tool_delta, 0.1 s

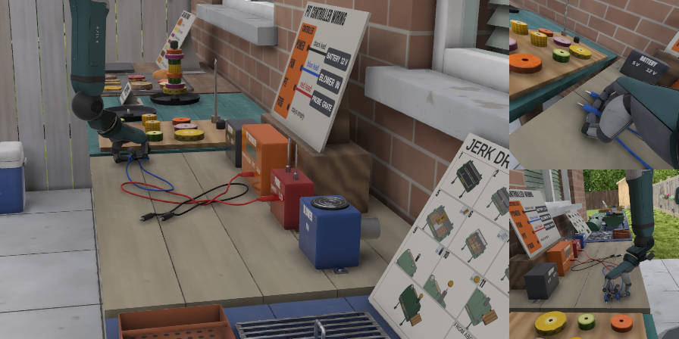R -320 517 1946, -9 92 37, 91 -7 41, 5, tips 19 32 106, 18 61 108, 6 43 74. Base. Camera 514, 0 26 96, 100 -1 0

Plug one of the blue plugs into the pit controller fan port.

R500500502500500500496t499502501i501495500m500500499 B500500500
